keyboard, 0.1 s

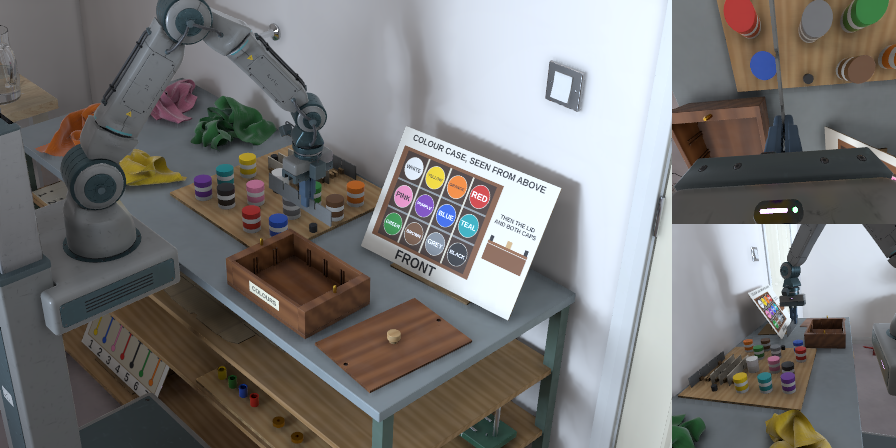R -64 1194 2029, -2 100 2, 74 0 67, 2. Base. Camera 2108, 0 53 85, 100 0 0

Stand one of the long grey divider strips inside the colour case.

> a3 s23 x2
